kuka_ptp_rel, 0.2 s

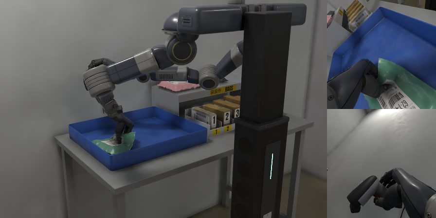R joints -23 55 -39 41 16 9 21, 639 291 1104, 52 70 -49, 38 32 87, 37, tips 15 17 124, 21 69 125, 4 70 125, -12 69 122, -28 67 109. L joints 59 68 -111 75 102 -58 -81, 438 257 828, 0 18 -98, 2 98 18, 3, tips 16 -28 125, 25 -45 124, 5 -48 126, -13 -49 122, -28 -50 110. Torso joints 660. Base. Camera -914 990 1461, 78 -55 -30, -58 -81 -1

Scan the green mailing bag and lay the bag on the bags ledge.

R: PTP_REL {A1 1.71, A2 0.04, A3 -1.38, A4 2.92, A5 0.69, A6 -2.30, A7 1.83}
R: GRIP(22.2)
L: PTP_REL {A1 0.54, A2 0.77, A3 0.39, A4 0.95, A5 0.14, A6 -0.64, A7 0.41}
L: GRIP(0.0)
